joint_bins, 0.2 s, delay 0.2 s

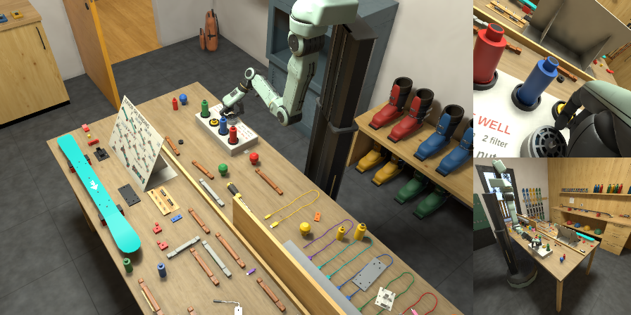R joints 73 1 98 38 -93 -77, 317 -330 912, 1 2 -100, 99 16 2, 30, tips 21 23 131, 21 91 132, 8 54 76, -14 51 67. Torso joints 812. Base. Camera 622 1339 2298, -14 -69 -71, -98 19 0

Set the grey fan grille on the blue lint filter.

128 128 128 128 128 128 87 127 124 134 127 131 134 128 128 130 128 127 131 128 128 128 128
